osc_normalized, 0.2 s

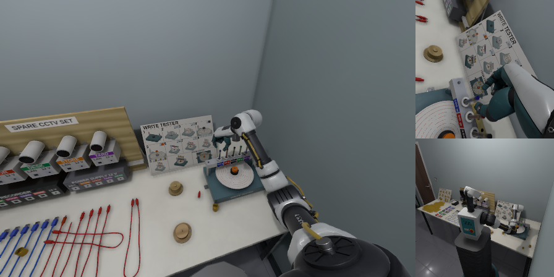R 542 -352 236, 7 0 -100, 81 58 6, 17, tips 15 25 124, 15 69 125, 6 44 73, -10 41 65, -21 39 59. Base. Camera 71 -44 736, 70 -35 -62, -45 -89 0

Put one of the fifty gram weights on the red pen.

[0.002, 0.002, 0.044, 0.000, 0.000, 0.000, 0.63, 0.000, 0.000, 0.000, 0.000, 0.000, 0.000, 0.000, 0.000, 0.000, 0.000, 0.000, 0.000, 0.000, 0.000, 0.000, 0.000, 0.000, 0.000]
